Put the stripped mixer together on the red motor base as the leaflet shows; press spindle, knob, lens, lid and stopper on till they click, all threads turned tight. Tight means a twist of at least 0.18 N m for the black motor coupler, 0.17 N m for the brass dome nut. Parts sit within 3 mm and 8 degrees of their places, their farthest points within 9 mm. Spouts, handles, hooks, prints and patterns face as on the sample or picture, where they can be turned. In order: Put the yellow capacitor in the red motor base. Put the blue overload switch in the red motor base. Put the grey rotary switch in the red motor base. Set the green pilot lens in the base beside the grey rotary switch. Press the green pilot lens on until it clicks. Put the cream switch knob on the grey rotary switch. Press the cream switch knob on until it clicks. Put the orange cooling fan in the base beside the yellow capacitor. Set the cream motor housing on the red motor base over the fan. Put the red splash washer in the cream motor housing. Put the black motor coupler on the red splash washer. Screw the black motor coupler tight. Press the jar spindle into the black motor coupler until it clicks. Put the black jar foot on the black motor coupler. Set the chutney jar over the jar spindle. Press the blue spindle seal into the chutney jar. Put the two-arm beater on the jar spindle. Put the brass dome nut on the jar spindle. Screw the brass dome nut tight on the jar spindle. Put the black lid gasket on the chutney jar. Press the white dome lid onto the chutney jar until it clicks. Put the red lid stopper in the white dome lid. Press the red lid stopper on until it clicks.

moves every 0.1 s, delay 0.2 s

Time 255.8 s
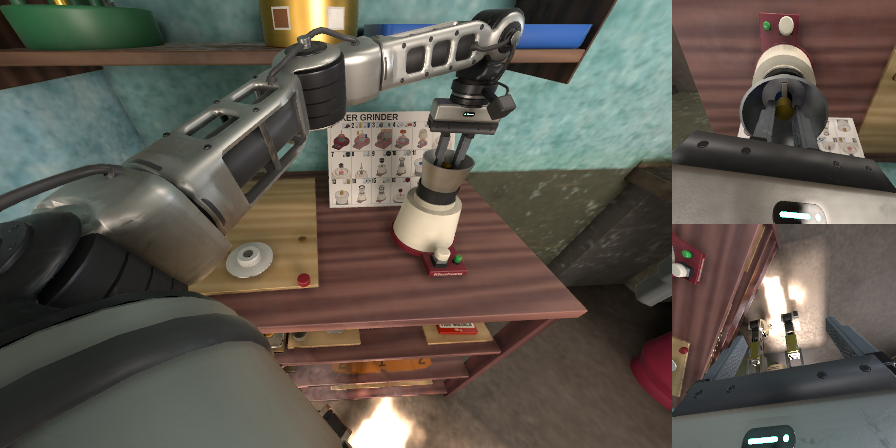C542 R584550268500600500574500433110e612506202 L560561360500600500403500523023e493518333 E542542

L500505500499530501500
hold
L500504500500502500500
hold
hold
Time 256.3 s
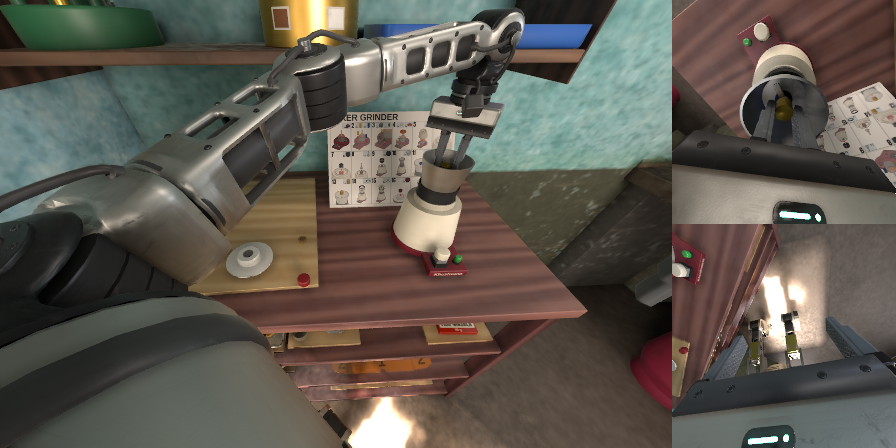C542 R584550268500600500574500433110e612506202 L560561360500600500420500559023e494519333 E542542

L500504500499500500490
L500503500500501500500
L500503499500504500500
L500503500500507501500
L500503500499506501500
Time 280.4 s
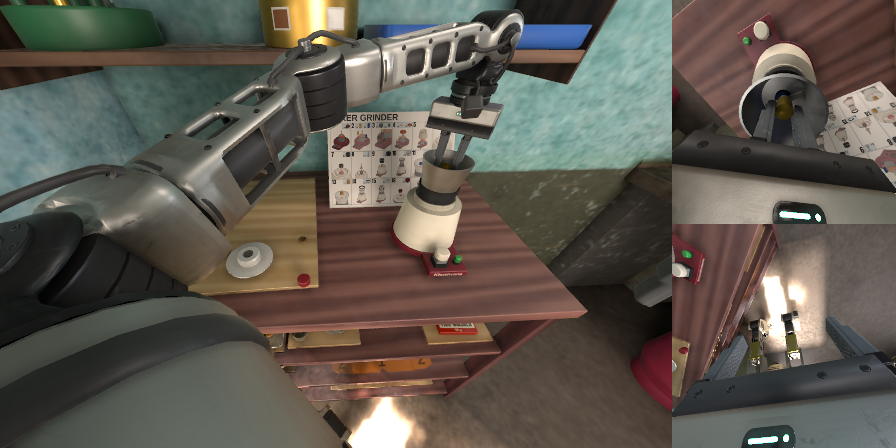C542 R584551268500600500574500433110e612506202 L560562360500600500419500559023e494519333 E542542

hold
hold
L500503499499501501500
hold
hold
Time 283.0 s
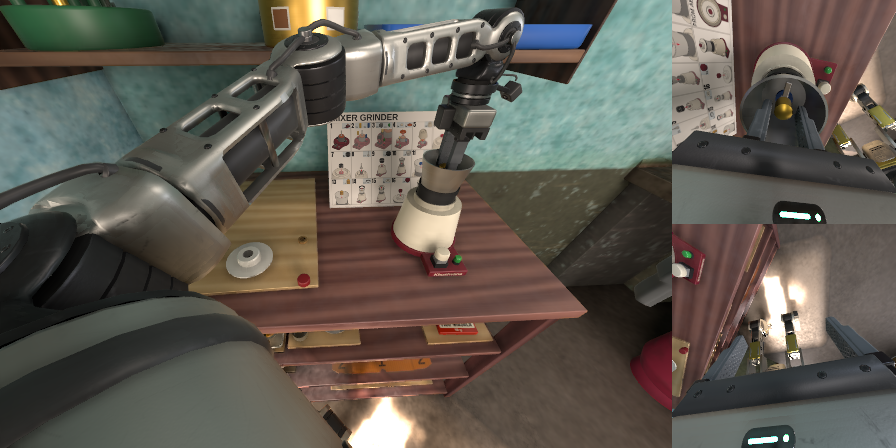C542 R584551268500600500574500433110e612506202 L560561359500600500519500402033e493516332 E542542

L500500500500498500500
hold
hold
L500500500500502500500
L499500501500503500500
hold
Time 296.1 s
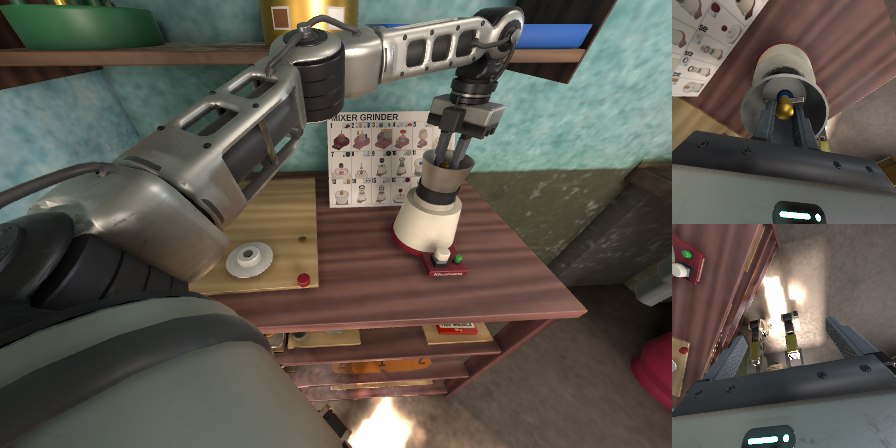C542 R584550268500600500574500433110e612506202 L559561360500600500542500409023e493516332 E542542

L500500500500556500500
L500500500500557500500
L500500500500557500500
L500500500500557500500
L500500500500557500500
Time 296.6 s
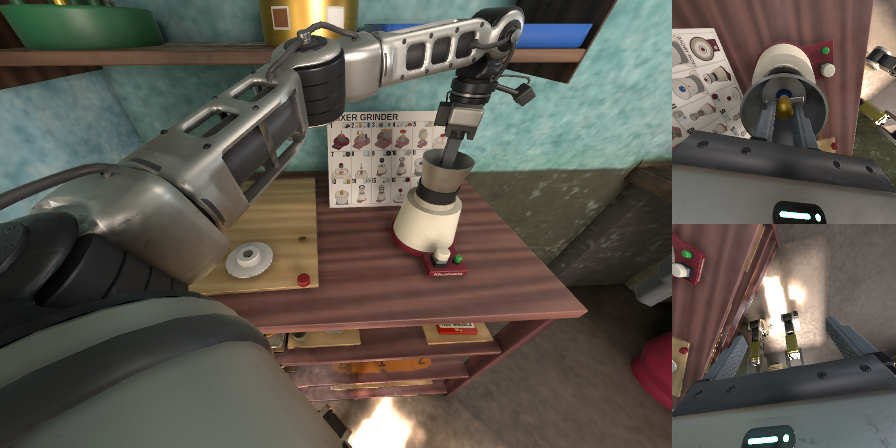C542 R584550268500600500574500433110e612506202 L559561360500600500443500418023e493517333 E542542

L500500500500556500500
L500500500500556500500
L500499500500553500500
L500494500500534500500
L500490500500513500500
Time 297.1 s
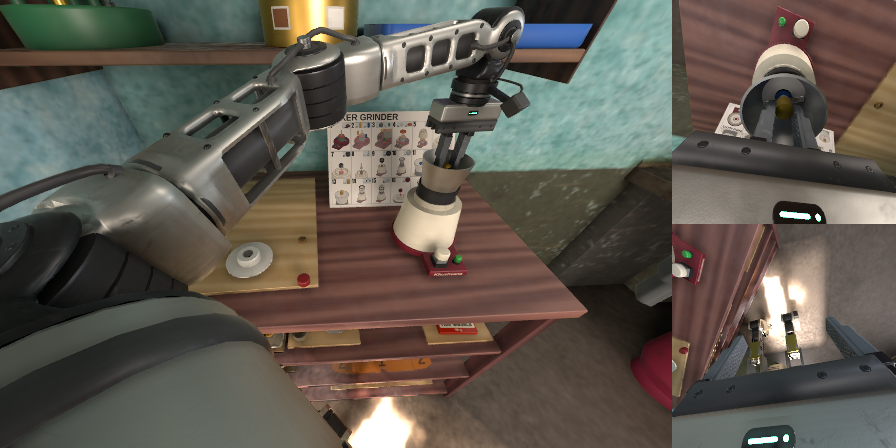C542 R584550268500600500574500433110e612506202 L560561360500600500400500507023e494518333 E542542

L500491499
hold
L500499499
L500503500
L500506500e500501501
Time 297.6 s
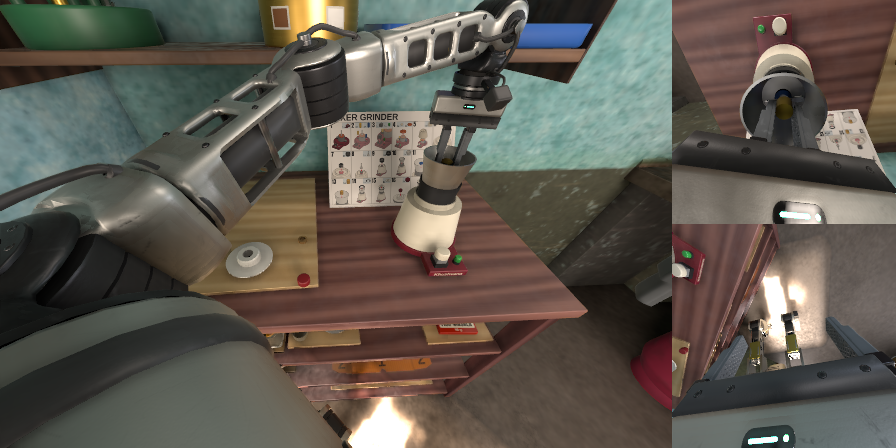C542 R584550268500600500574500433110e612506202 L560558360500600500404500527023e494517332 E542542

L500506500e500501501
Le499499500
hold
hold
hold
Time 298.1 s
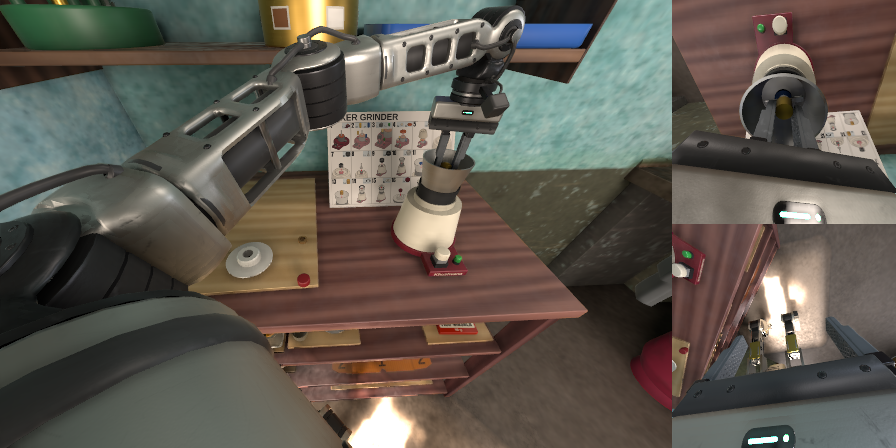C542 R584550268500600500574500433110e612506202 L560561360500600500404500527023e494517333 E542542

L500501500500500500511
hold
hold
hold
L500498500
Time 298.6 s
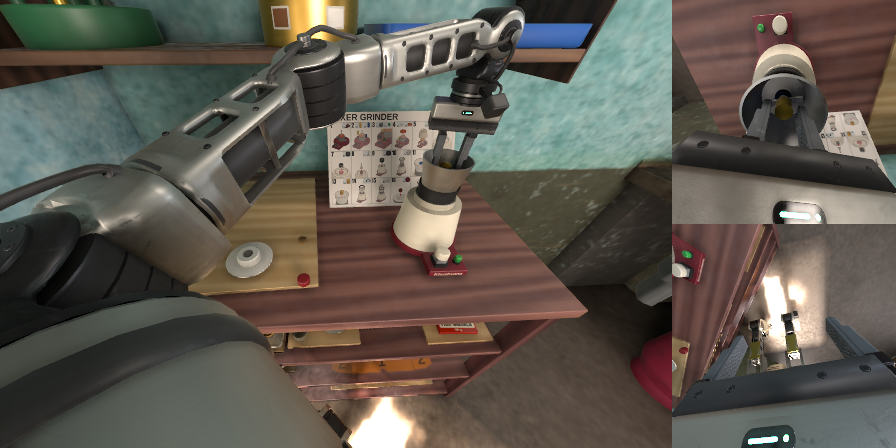C542 R584550268500600500574500433110e612506202 L560561360500600500404500527034e493518333 E542542

L500493500
L500490500
L500489499
L500492499
L500495500
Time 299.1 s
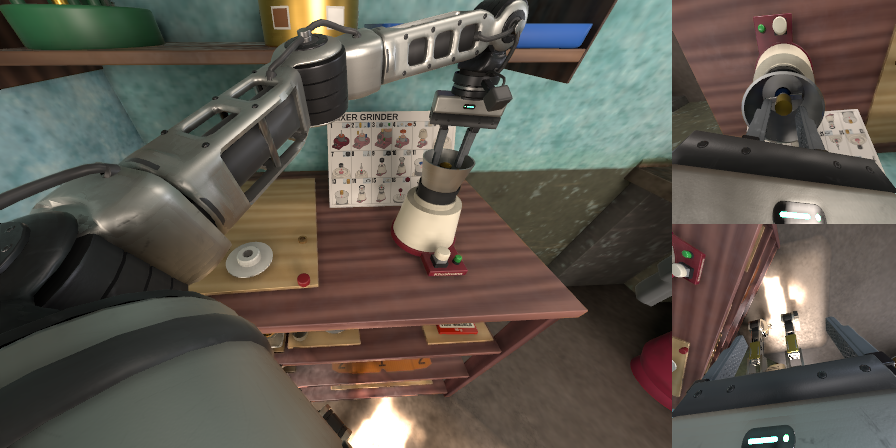C542 R584550268500600500574500433110e612506202 L560557360500600500404500527034e494516332 E542542

hold
hold
L500501500500500500466
hold
hold
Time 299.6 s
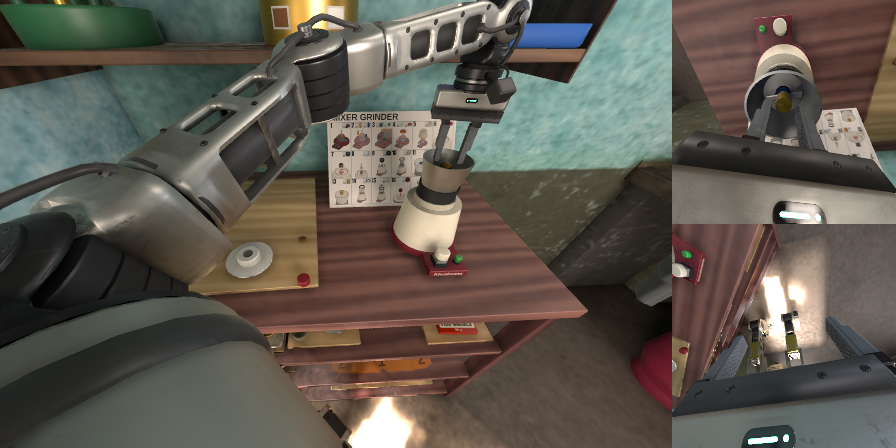C542 R584550268500600500574500433110e612506202 L560556360500600500404500527029e494515332 E542542

hold
L500502500
L500506500
L500507500
hold
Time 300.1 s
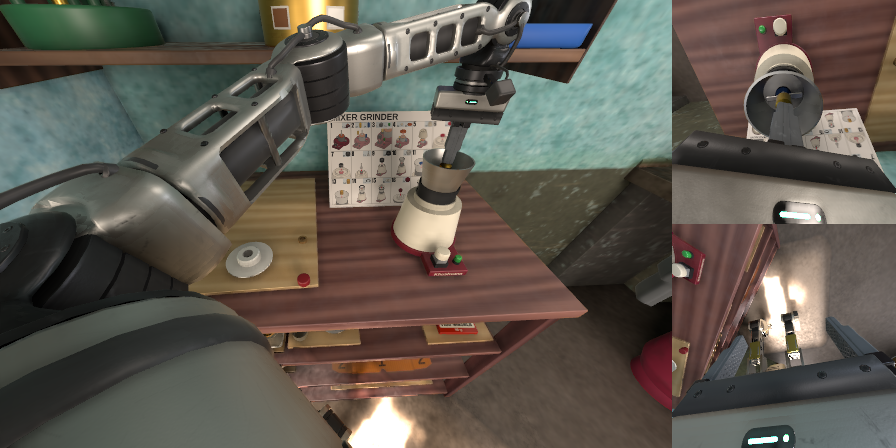C542 R584550268500600500574500433110e612506202 L560557360500600500404500527000e494516332 E542542

hold
L500509501
L500513501
L500518501
L500522501499500501500
hold
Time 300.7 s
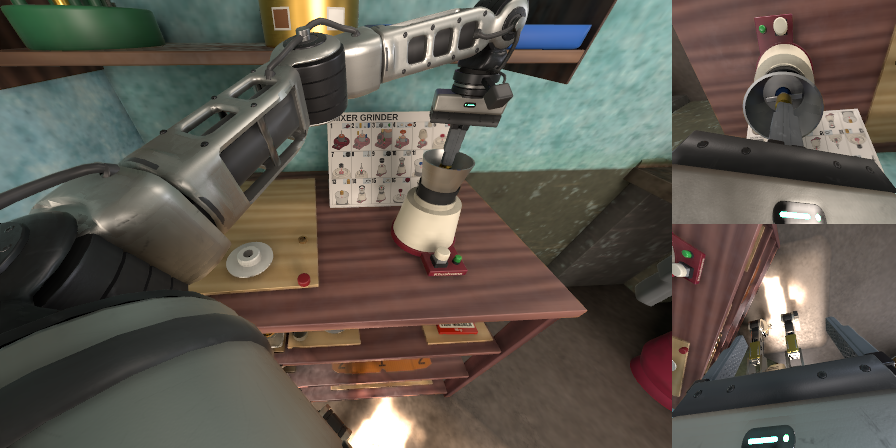C542 R584550268500600500574500433110e613506203 L560558360501600501404501527000e494517333 E542542

L500522501
hold
hold
L500509501
L500499501
L500497500
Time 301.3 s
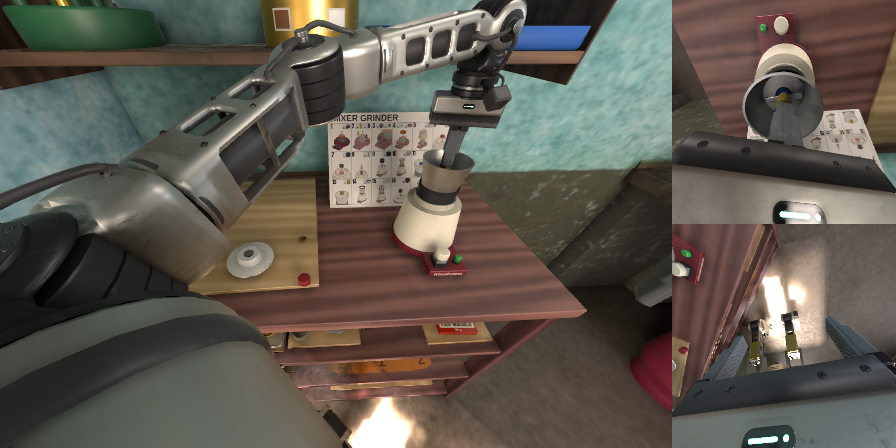C542 R584550268500600500574500433110e613506203 L560558360502600501404502526000e494517333 E542542

L500496500
hold
hold
L500501500500500500533
hold
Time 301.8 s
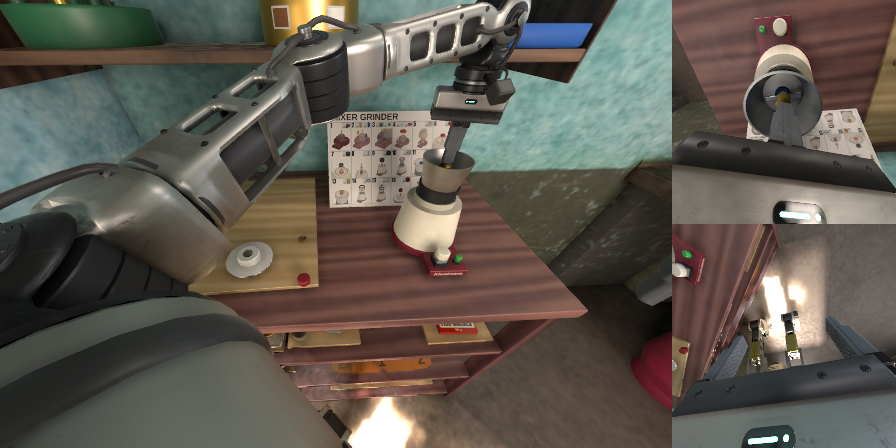C542 R584550268500600500574500433110e612506202 L560556360500600500404500527000e494516332 E542542

L500500500
hold
L500501500500499500500
L500508500500492500500
L500515500500486500500
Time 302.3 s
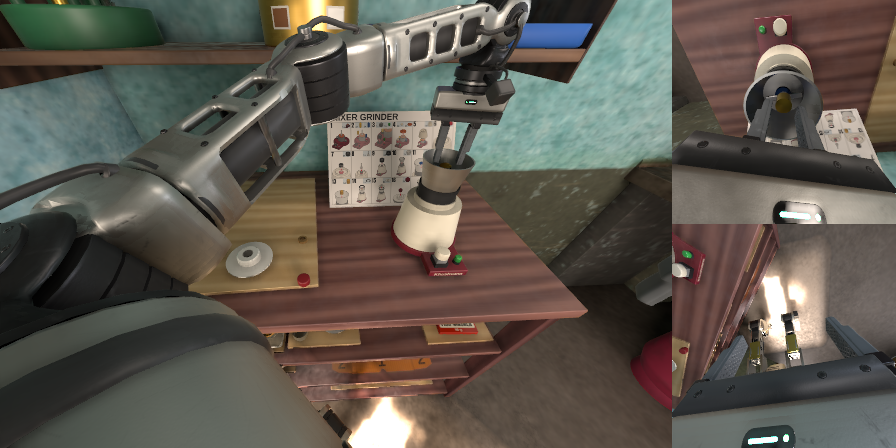C542 R584550268500600500574500433110e612506202 L560557360500600500403500526033e494516332 E542542

L500512500500490500500
L500505500500496500500
hold
hold
L500500500500502500500
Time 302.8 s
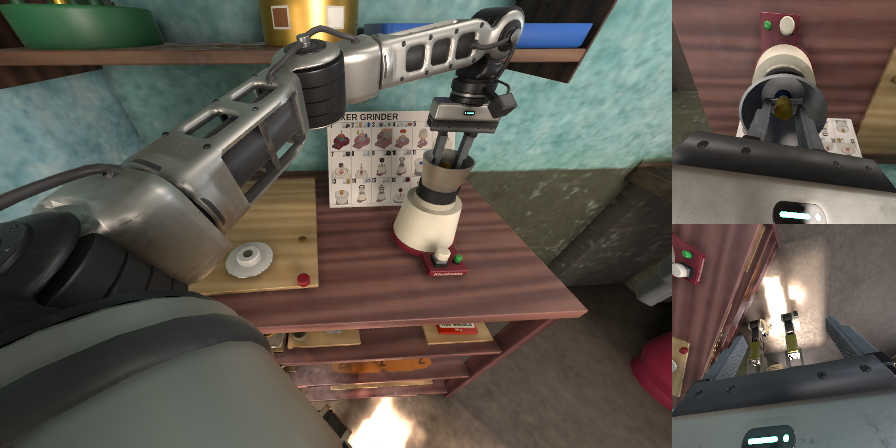C542 R584550268500600500574500433110e612506202 L560561360500600500401500513033e493518333 E542542

L501500500500503500500
hold
L500500500
hold
hold
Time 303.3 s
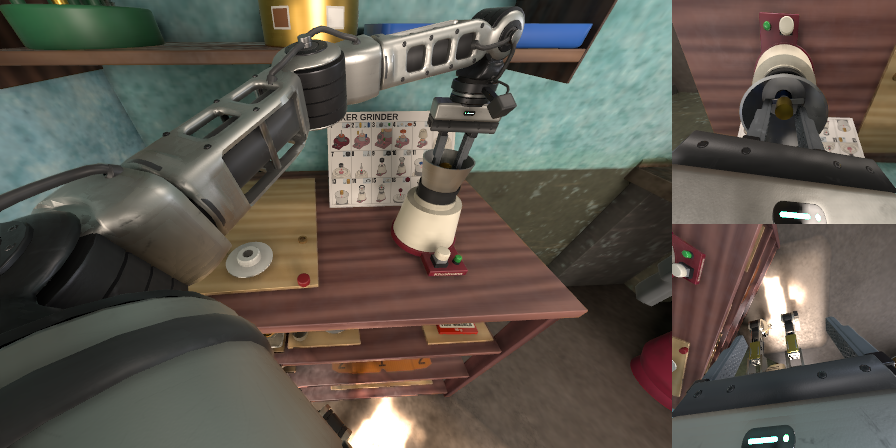C542 R584550268500600500574500433110e612506202 L560561360500600500401500515033e494518333 E542542

L500500500500500500487
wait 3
L500500500500500500496
L500502500
L500503500
L500504500
hold
hold
L500503500500500500490
L500503500500501500500
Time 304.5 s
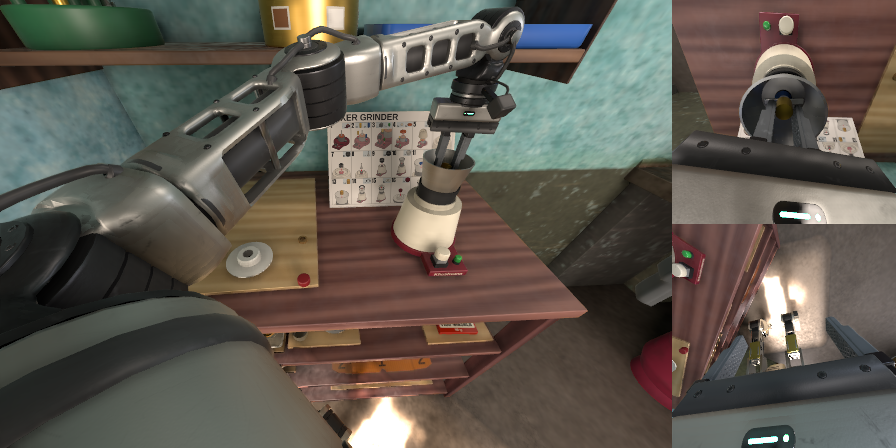C542 R584550268500600500574500433110e612506202 L560561360500600500401500515023e494518333 E542542

L500503500500505500500
L500503500500508500500
L500503500500506500500
hold
hold
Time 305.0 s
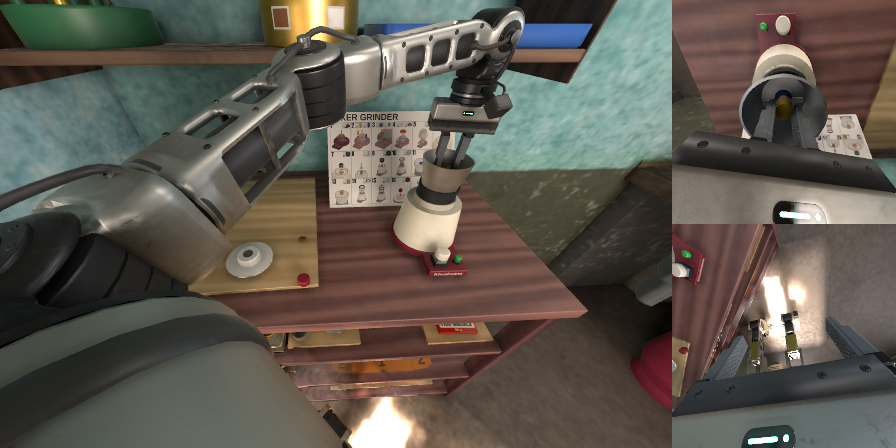C542 R584550268500600500574500433110e612506202 L560561360500600500403500523023e494518333 E542542

L500504500500509500506
L500504500500518500500
L500505500499526500500
L500505500499529500500
L500505500500520500500
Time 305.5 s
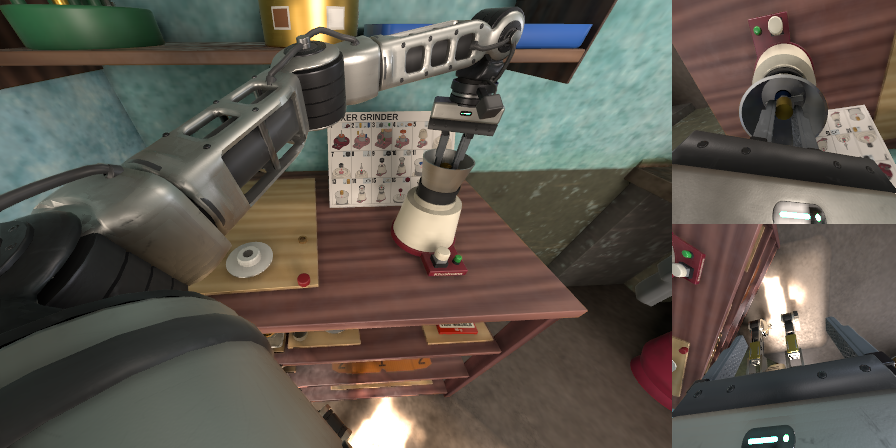C542 R584550268500600500574500433110e612506202 L560561360501600500410500544023e493518333 E542542

hold
hold
L500504500499501501490
L500503500
L500503500500504500500
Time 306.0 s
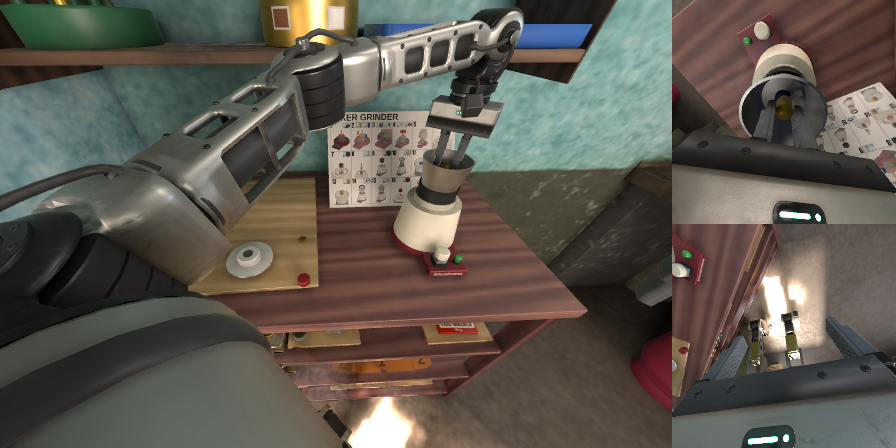C542 R584550268500600500574500433110e612506202 L560561360501600500419500559023e494518333 E542542

L500503500500508500500
hold
hold
hold
L500503500500501500510
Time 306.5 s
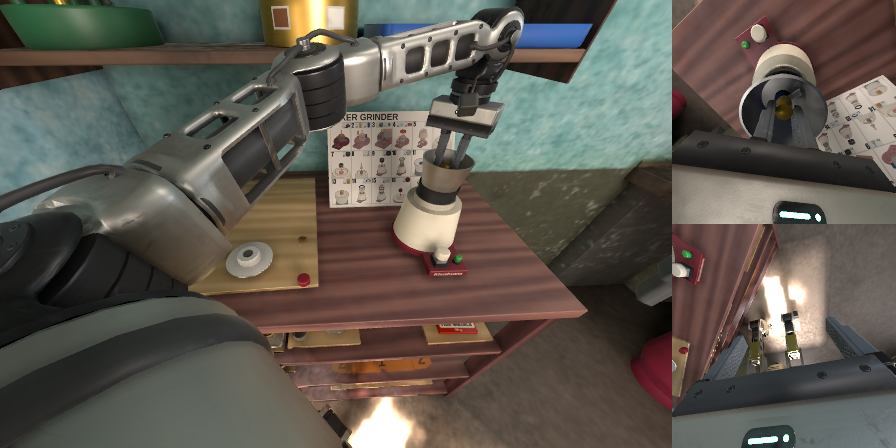C542 R584550268500600500574500433110e612506202 L560561360501600500424500565023e494518333 E542542

hold
hold
hold
L500499500500495500500
L500497500500488500500
L500497500500475500500
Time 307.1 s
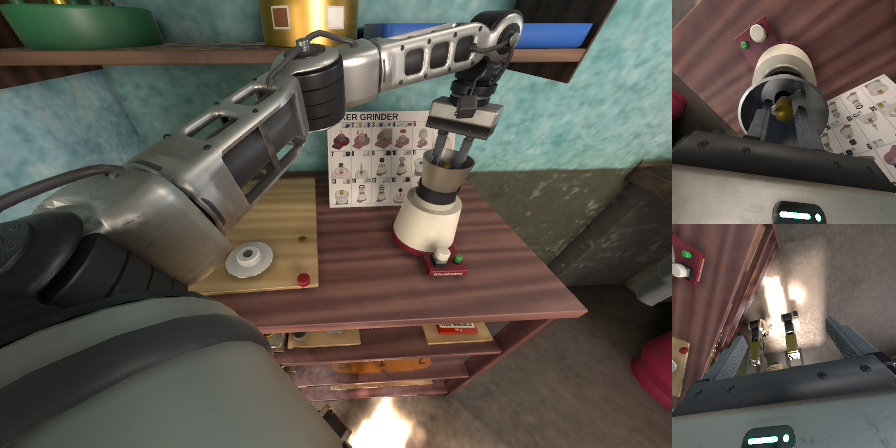C542 R584550268500600500574500433110e612506202 L560562360501600500424500565033e493519333 E542542

L500498500499459500500
L500500500499448500500
L500500500500445500500
L500500500500445500500
L500500500500445500500e500495499
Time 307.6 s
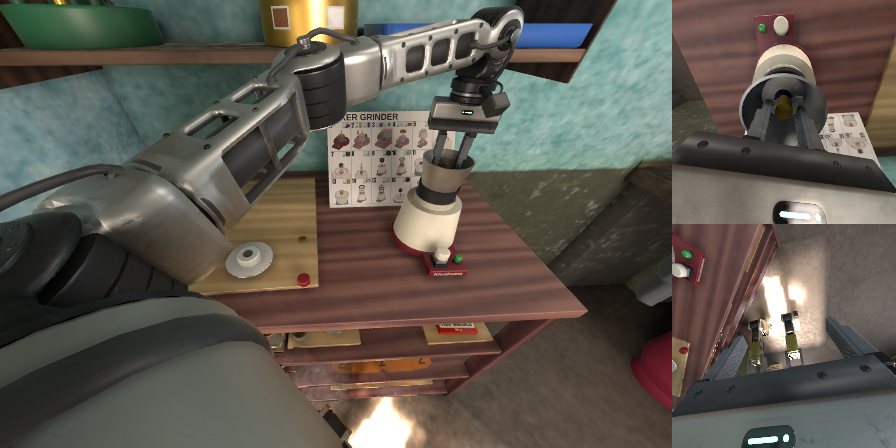C542 R584550268500600500574500433110e612506202 L560561360500600500400500504033e493518333 E542542

L500500500500445500500
L500500500500445500500
L500500500500445500500
L500500500500445500500
L500500500500445500500
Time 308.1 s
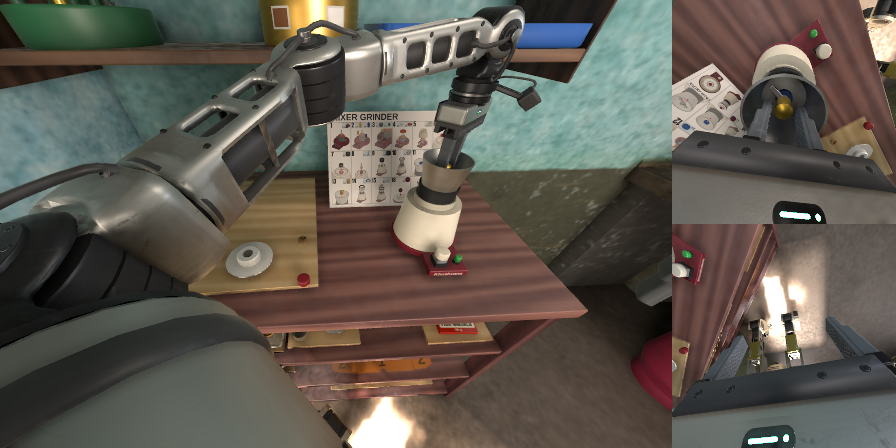C542 R584550268500600500574500433110e612506202 L560561360500600500443500418033e493516333 E542542

L500500500499445500500
L500500500500457500500
L500500500500479500500
hold
hold
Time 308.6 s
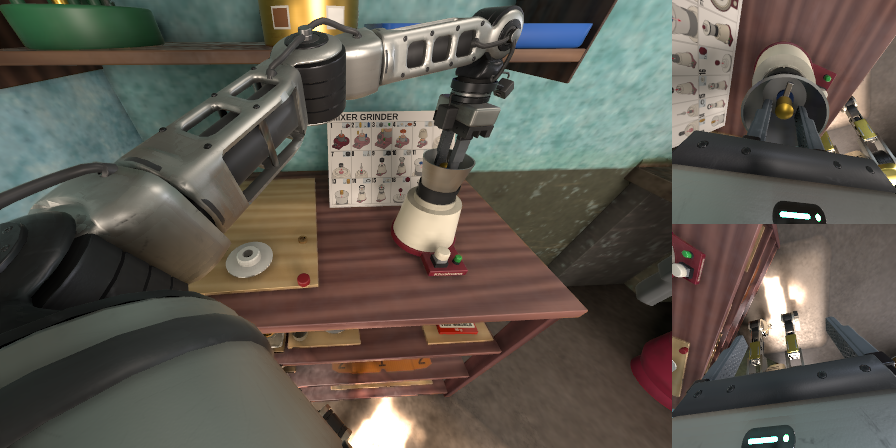C542 R584550268500600500574500433110e612506202 L560561360500600500527500404033e493516332 E542542

L500500500500500500500
hold
hold
L500500500500500500487
hold
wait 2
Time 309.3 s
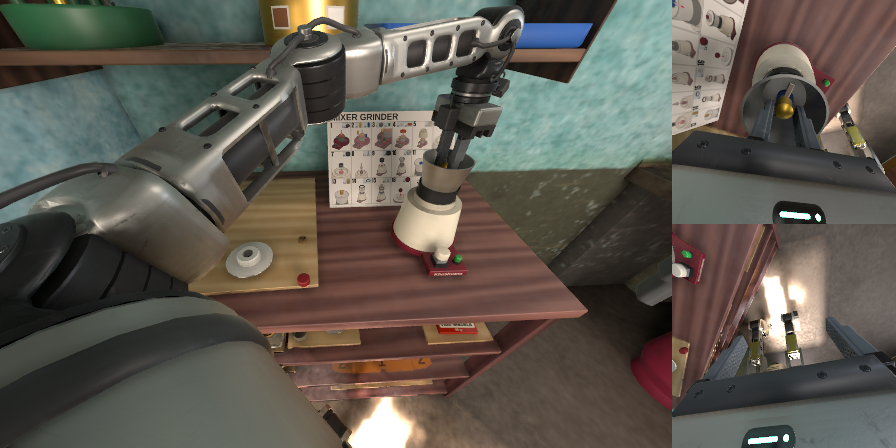C542 R584550268500600500574500433110e612506202 L560561360500600500529500404023e493516332 E542542

L500502500500505500496
L500504500500512500500
L500505500500526500500
L500505500500542500500
L500505500500552501500
L500505500500555501500
